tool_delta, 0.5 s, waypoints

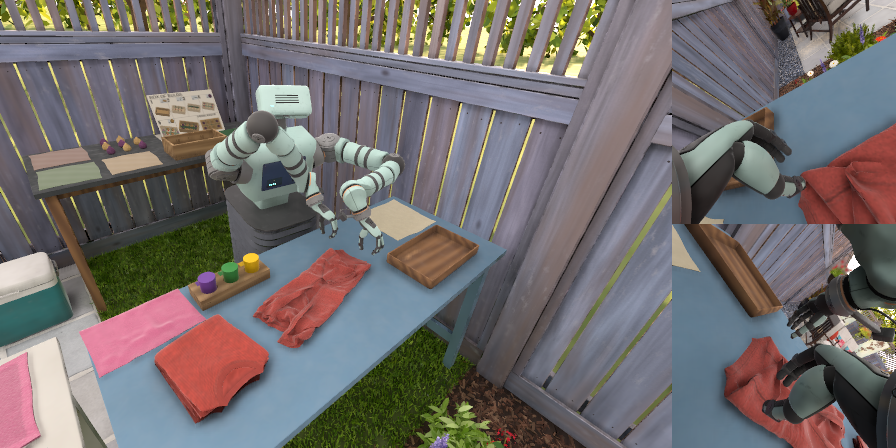R -1 677 1015, 2 99 -13, 75 -10 -65, 30, tips 13 18 105, 17 61 105, 3 60 105. L 141 677 925, -13 99 -4, -92 -10 37, 31, tips 13 -18 105, 18 -61 106, 3 -61 105. Base. Camera 775, 2 53 85, 100 -4 0

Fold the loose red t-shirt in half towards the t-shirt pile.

R516494582499501501499t500500500i500500500m500501500 L492491582498499506499t500500500i500500500m500500500 B500500500
